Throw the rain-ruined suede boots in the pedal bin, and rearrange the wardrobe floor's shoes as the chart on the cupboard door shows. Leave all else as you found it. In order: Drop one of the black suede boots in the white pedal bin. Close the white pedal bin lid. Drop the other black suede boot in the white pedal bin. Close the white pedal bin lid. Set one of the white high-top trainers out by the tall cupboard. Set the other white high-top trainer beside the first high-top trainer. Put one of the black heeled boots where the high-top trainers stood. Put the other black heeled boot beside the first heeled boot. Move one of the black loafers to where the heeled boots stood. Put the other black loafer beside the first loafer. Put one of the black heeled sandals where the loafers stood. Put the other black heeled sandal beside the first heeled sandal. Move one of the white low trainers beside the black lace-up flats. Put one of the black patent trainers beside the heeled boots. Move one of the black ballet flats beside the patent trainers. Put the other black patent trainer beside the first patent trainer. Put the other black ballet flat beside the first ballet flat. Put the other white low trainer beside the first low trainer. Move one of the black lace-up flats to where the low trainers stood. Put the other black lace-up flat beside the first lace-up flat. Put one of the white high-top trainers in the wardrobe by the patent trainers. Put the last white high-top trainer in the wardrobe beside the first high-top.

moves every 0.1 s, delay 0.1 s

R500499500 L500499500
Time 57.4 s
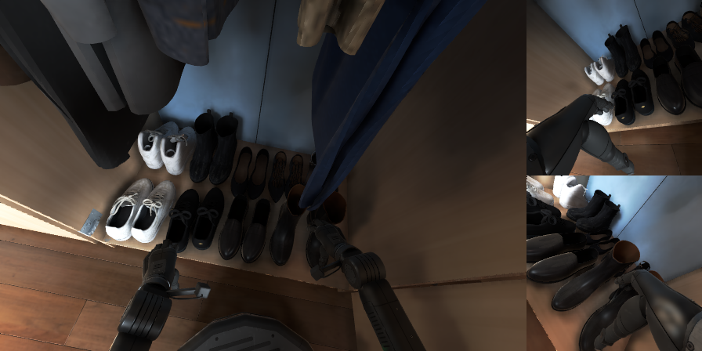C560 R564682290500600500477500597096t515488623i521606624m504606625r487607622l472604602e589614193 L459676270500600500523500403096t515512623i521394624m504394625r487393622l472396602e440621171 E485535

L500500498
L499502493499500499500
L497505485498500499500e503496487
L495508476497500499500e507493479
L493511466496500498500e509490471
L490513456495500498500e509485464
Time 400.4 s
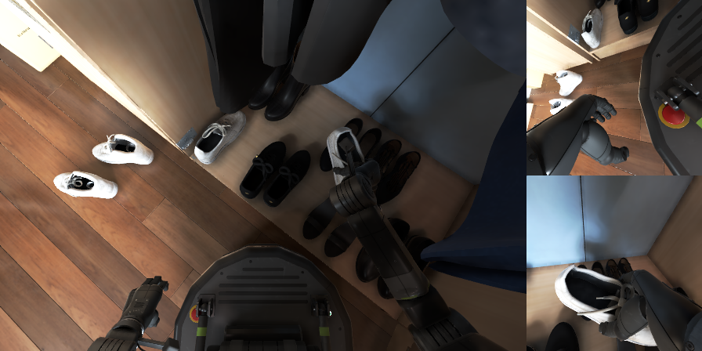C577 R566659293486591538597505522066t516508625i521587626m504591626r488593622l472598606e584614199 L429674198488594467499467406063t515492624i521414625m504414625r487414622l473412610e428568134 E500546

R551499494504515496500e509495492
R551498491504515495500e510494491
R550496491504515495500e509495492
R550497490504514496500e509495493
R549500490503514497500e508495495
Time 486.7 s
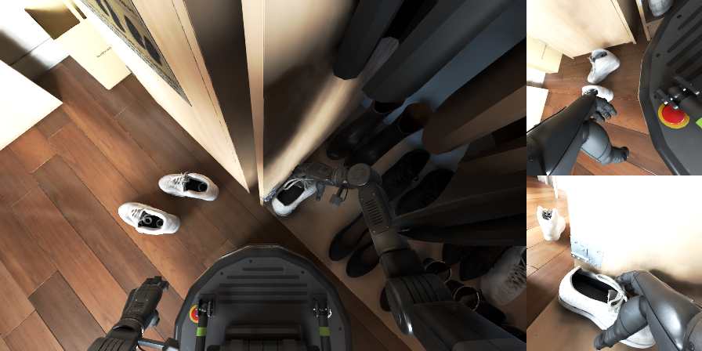C577 R538697286478594474428502569096t516488623i524606624m505604625r487606622l473601604e574618216 L429675199488594467499467406063t515492624i521414625m504414625r487414622l473412610e429569135 E500546

R500500500499500500500t499505501i496494502m499496501r500496500l499500500e500500500 L500500501
R500499500499500499500t500502501i495492503e499500499
Rm499498500e499499505
Ri500499500
Ri500501499 L500499499
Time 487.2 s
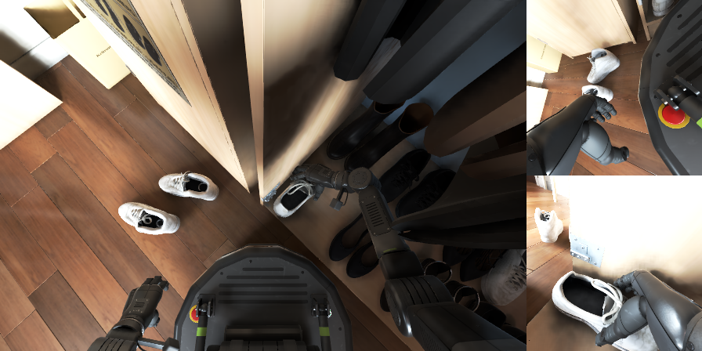C577 R538699286475594478429497570093t515492624i520600626m504600626r487602622l472598605e574617215 L429674198488594467499467406063t515492624i521414625m504414625r487414622l473412610e428568134 E500546

Rt500498500i501505499m500504500r500502500l500504498
R501496500499500499500t500497499i501508498m500507500r500504500l500505497
R502491500498499499500t500497499m500507499
R502487500498499498500m500506499
R503485500497500498500m500505499
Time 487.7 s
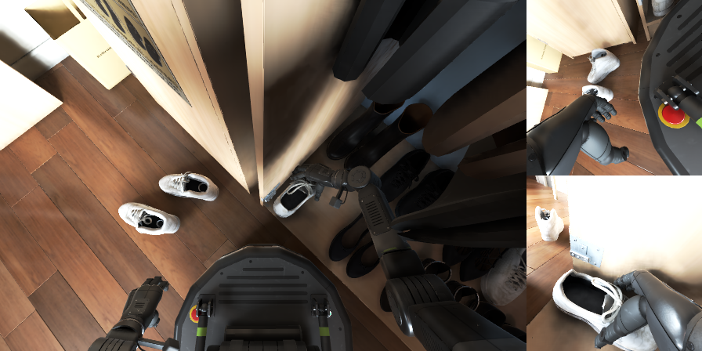C577 R538697286477594475428500570096t515489624i521604625m504604626r487606622l473601604e575617215 L429675198488594467499467406063t515492624i521414625m504414625r487414622l473412610e428569134 E500546

R502484499497500498500
R502484499497499498500
R502485498498499498500
R503488499498500498500m500499500
R502493499m500497500
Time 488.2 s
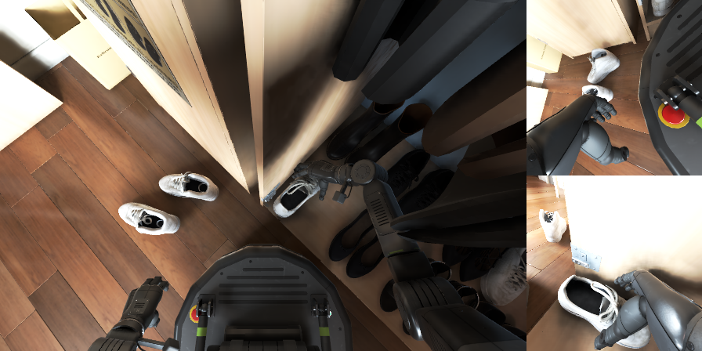C577 R540689286481594471428507569096t515488623i521605624m504609625r487606622l473601604e578616214 L429675199488594467499467406063t515492624i521414625m504414625r487414622l473412610e428569134 E500546

hold
hold
hold
hold
hold
R500499499
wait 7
R500499501498501501500t500503501i500497501m500496500r500497500l499501500
R499499502495502502500
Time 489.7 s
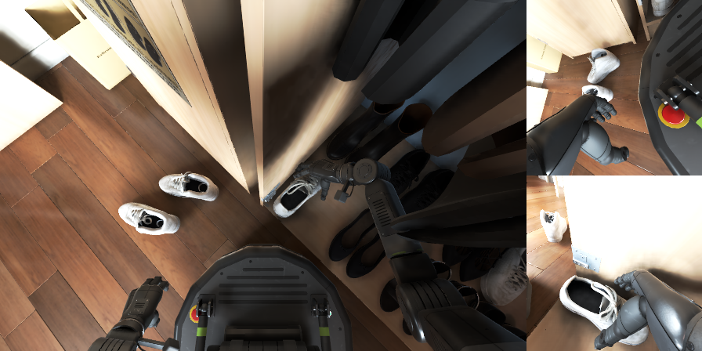C577 R540688285482594470428508569096t515488623i521605624m504606625r487606622l473601604e579616213 L429675198488594467499467406063t515492624i521414625m504414625r487414622l473412610e428569134 E500546

R499499502494502503500
R499500501495502503500
R499500502495503503500
R499499502495503502500
R499499502495502502500
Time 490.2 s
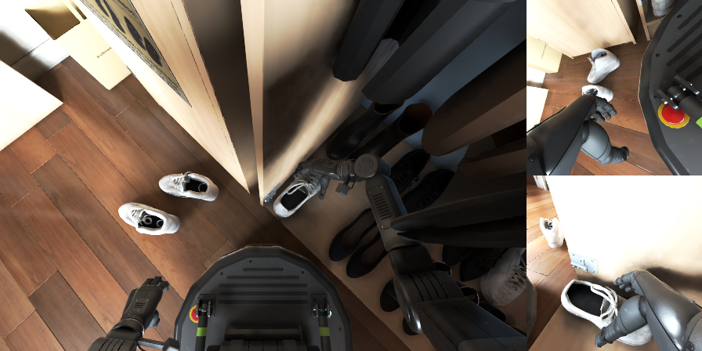C577 R540688286476589462430511571096t515491624i521602625m504603625r487603622l472601604e578616217 L429675198488594467499467406063t515492624i521414625m504414625r487414622l473412610e428569134 E500546

R499499502495502503500
hold
hold
R500506498499501500500t500498499i500502499m500504500r500502500l500502499
R500514496t500496499i500504499m500507500r500504500l500503498
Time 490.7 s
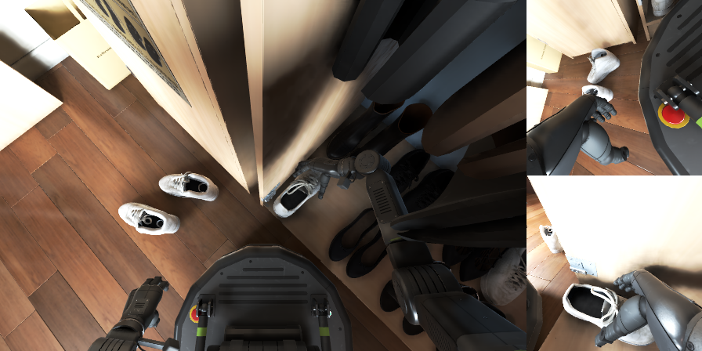C577 R539688286472586457432514572095t515491624i521602625m504601625r487603622l472601604e577616220 L429675198488594467499467406063t515492624i521414625m504414625r487414622l473412610e428569134 E500546

R499520494
R498522494m500502500
R496524494m500499500
R496524495
R497520496
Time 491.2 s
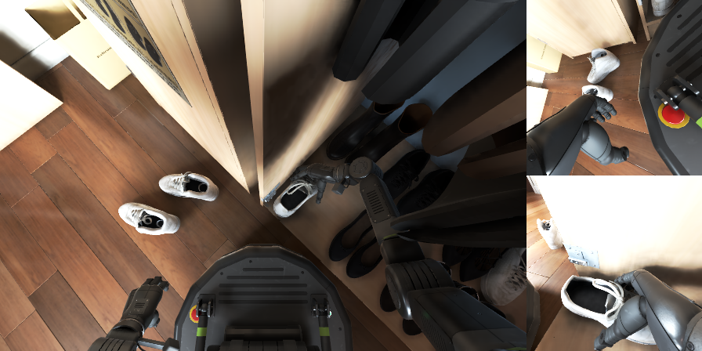C577 R538698284471585457433514572096t515487623i521606624m504607625r487608622l473601604e574616223 L429675198488594467499467406063t515492624i521414625m504414625r487414622l473412610e428569134 E500546

R498515496
R499510496l497502499
hold
Rt500510501i500491501m500495500r500495500l498499501
R501500498
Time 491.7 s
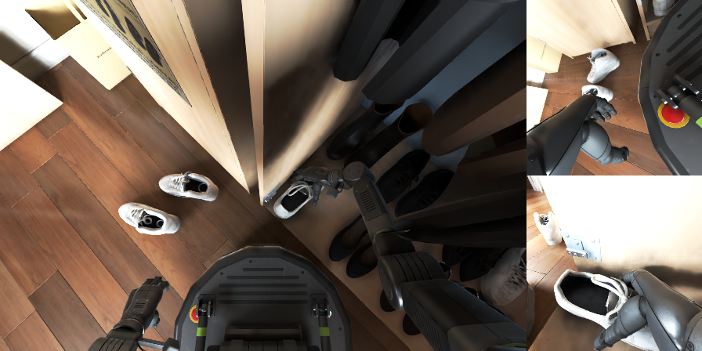C577 R537705283472586458432513572096t515487623i521606624m504606625r487607622l473605602e571616226 L429675198488594467499467406063t515492624i521414625m504414625r487414622l473412610e428569134 E500546

Rt500508501i500492501m500495500r500495500
Rt500506500i500494500m500495500r500496500
Rt500506500i500494500m500495500r500495500
Rt500506500i499500500m500495500r500495500
Rt500501500i500501500m500495500r500495500
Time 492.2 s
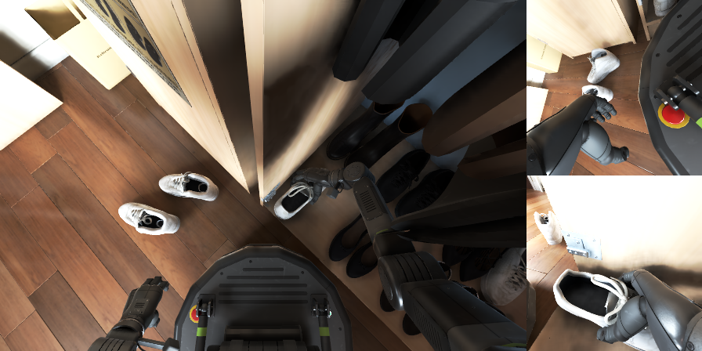C577 R537705283472586457432514572082t515500624i521595625m504598625r488599622l472604603e571616226 L429675198488594467499467406063t515492624i521414625m504414625r487414622l473412610e428569134 E500546

Rt500503500i500498500m499500500r500501500
Rt500519500i500489501m500496500r500498500
Rt501536497i499481501m500492500r500496500l500499501
Rt502547493i499475500m500487500r500494501l500498501
Rr500493501
Rt502543491i499473499m501486499r500493501
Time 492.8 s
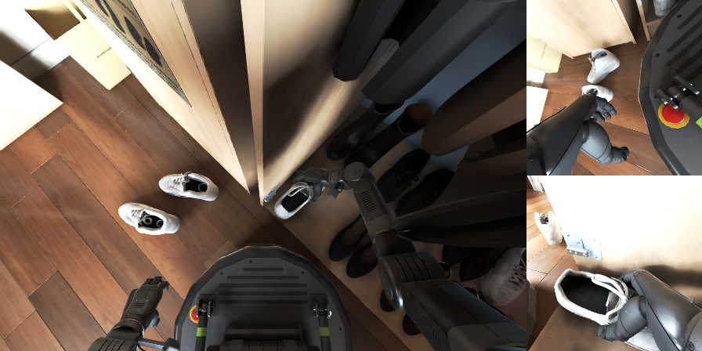C577 R537705283472586457433514572074t516505624i521594625m504596625r487597621l472602603e571616226 L429675198488594467499467406063t515492624i521414625m504414625r487414622l473412610e428569134 E500546

Ri500472499m501485499l500501500
Rr501493500
Rt501538491i500472498
Ri499473498r501493500l500497501
R501496500
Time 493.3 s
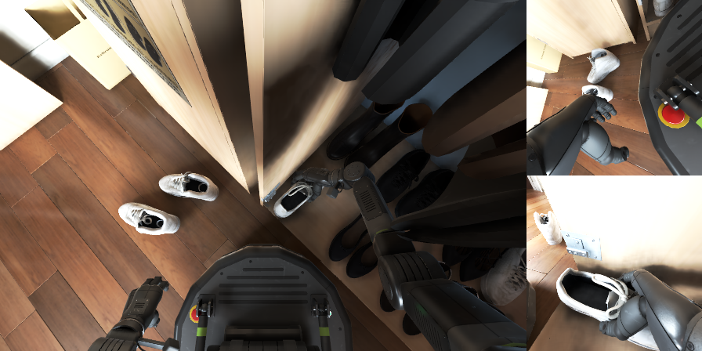C577 R537705283472586457433514572068t516510625i521592625m504594625r488595622l472601604e571616226 L429675198488594467499467406063t515492624i521414625m504414625r487414622l473412610e428569134 E500546

R502491500r500493500l500497501
R502485501t501540491r500493500l500498501
R503481502
R504476503
R504470504
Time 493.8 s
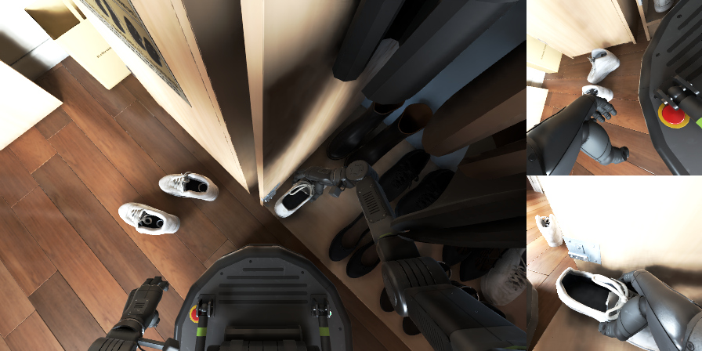C577 R538700283472586457433514572068t517509625i521591625m504592625r487593622l472597606e573617223 L429675198488594467499467406063t515492624i521414625m504414625r487414622l473412610e428569134 E500546

R503467504
R503467503t499540491r501493500
R503469503
R503473502
R502481502
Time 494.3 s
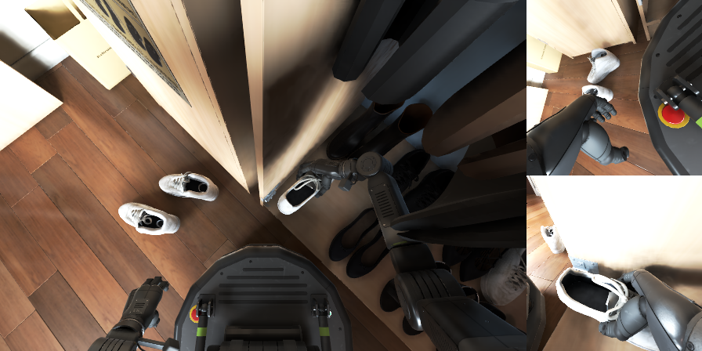C577 R540685285472586457433514572068t516509625i521591625m504592625r487593622l472597606e579616218 L429675198488594467499467406063t515492624i521414625m504414625r487414622l473412610e428569134 E500546

R501491500500499500500
R500496500l500501500
hold
R500498500
R501499499500502499500t500540491m501488499l500503499
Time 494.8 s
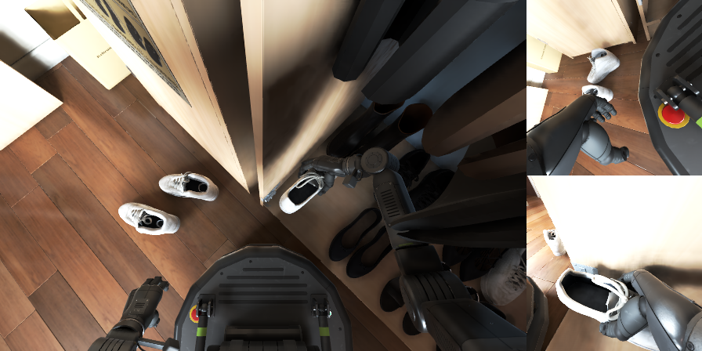C577 R540680285472586457432514572068t515509625i521591625m504592625r487593622l472598606e581615217 L429675198488594467499467406063t515492624i521414625m504414625r487414622l473412610e428569134 E500546

R504499498499505499500
R506498496498508498500
R508498495497511497500
R508498494496513496500
R511499494496515496500e497502482
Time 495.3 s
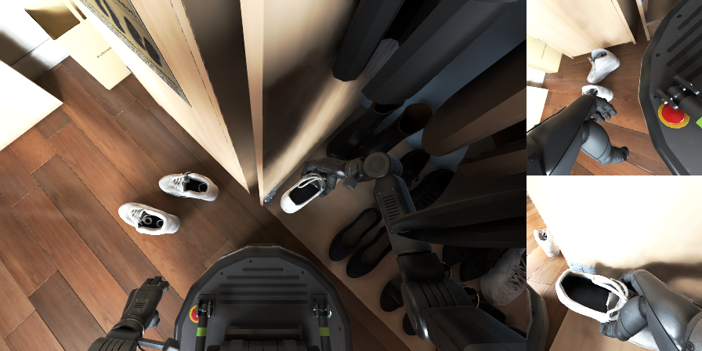C577 R542680284470585457441518579068t515509624i521591625m504592625r487593621l472599605e581616213 L429675198488594467499467406063t515492624i521414625m504414625r487414622l473412610e428569134 E500546

R513498493496516496500
R514498492496517496500
R515497493497518495500
R516496492497518495500
R517495493497518496500
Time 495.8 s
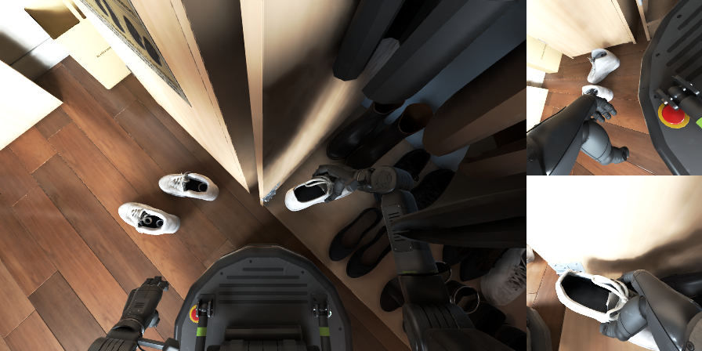C577 R549680280464585461469528591068t515509624i521591625m504592625r487593621l472599605e580616202 L429674198488594467499467406063t515492624i521414625m504414625r487414622l473412610e428568134 E500546

R519495493497518496500
R520494492498518496500
R520493492499518495500
R521492492499518495500
R522491492499518496500
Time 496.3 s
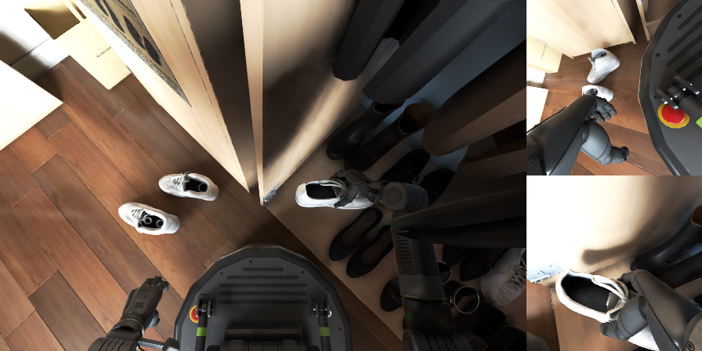C577 R559678277459587471503533594068t515509624i521591625m504592625r487593621l472599605e577615191 L429675198488594467499467406063t515492624i521414625m504414625r487414622l473412610e428568134 E500546

R524490491500518496500e500494480
R523489491501518496500t502540491i500475499l499502499e501493480
R524488491501518496500e501493480
R525487490502518495500e503492481
R526485490502518495500e499492481
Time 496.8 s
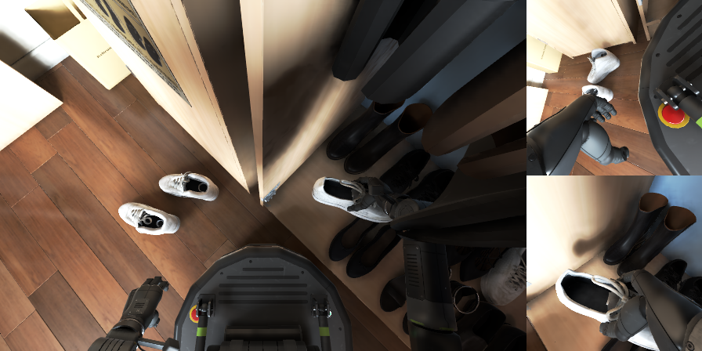C577 R571673273458590486537531587068t515509624i521591625m504592625r488594621l472600605e576612181 L429675198488594467499467406063t515492624i521414625m504414625r487414622l473412610e428569134 E500546

R527484490503518495500l500498501e500491481
R527482489503517495500e500491481
R527481488504517495500e502490481
R527479489505517495500l500498501e500489481
R527478488505517495500e501488481
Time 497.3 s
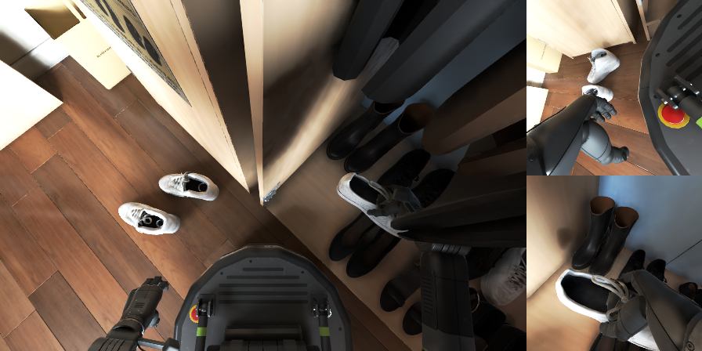C577 R586665268465593505566521572068t515509625i521591626m504592625r488593621l472599605e576607170 L429674198488594467499467406063t515492624i521414625m504414625r487414622l473412610e428568134 E500546

R527479489505517496500e499490485
R528482491505517496500e500493488
R528487496505517496500e499497495
R529492500505518497500e502500501
R528498504504518498500e502505508
